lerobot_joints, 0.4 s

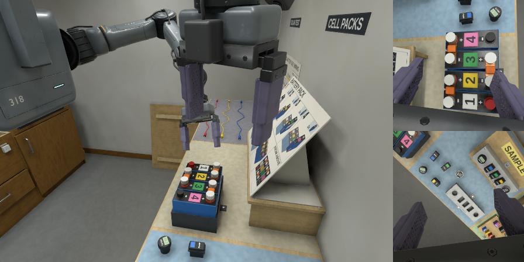R joints 133 13 -137 61 -80 55 -112, 604 -217 453, 2 6 -100, 85 -53 -2, 94. L joints 108 42 -120 110 -35 9 -123, 515 86 227, 19 -53 -83, -94 13 -30, 94. Torso joints 774. Base. Camera 621 -468 563, -19 87 -45, 98 20 -2
{"right_j1.pos": 132.8, "right_j2.pos": 12.7, "right_j3.pos": -137.1, "right_j4.pos": 60.9, "right_j5.pos": -79.5, "right_j6.pos": 54.5, "right_j7.pos": -111.6, "right_grip.pos": 100, "left_j1.pos": 108.1, "left_j2.pos": 42.5, "left_j3.pos": -119.6, "left_j4.pos": 109.8, "left_j5.pos": -35.2, "left_j6.pos": 8.6, "left_j7.pos": -122.8, "left_grip.pos": 100, "t1.pos": 773.6, "forward.pos": 0.0, "left.pos": 0.0, "turn_left.pos": 0.0}

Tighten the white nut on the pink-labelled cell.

{"right_j1.pos": 132.8, "right_j2.pos": 12.5, "right_j3.pos": -137.3, "right_j4.pos": 60.8, "right_j5.pos": -79.6, "right_j6.pos": 54.6, "right_j7.pos": -111.6, "right_grip.pos": 100, "left_j1.pos": 101.5, "left_j2.pos": 63.9, "left_j3.pos": -115.6, "left_j4.pos": 117.8, "left_j5.pos": -24.1, "left_j6.pos": 12.3, "left_j7.pos": -108.0, "left_grip.pos": 100, "t1.pos": 773.6, "forward.pos": 0.0, "left.pos": 0.2, "turn_left.pos": 0.0}
